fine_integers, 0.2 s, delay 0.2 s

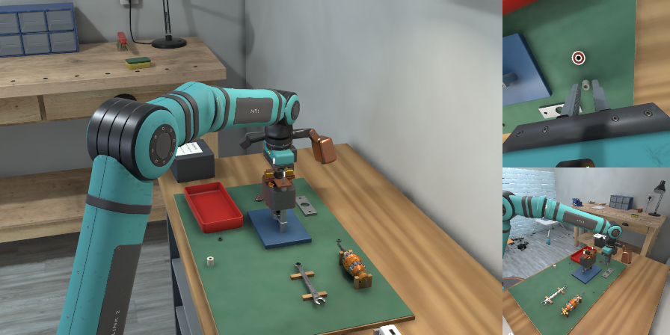R 600 590 37, 0 0 -100, -3 100 0, 23. Camera 218 -686 728, 21 88 -43, 97 -24 -1
59980,58957,3713,413,-31401,-4,2285

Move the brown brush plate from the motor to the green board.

59768,58266,12036,411,-31408,-20,6285
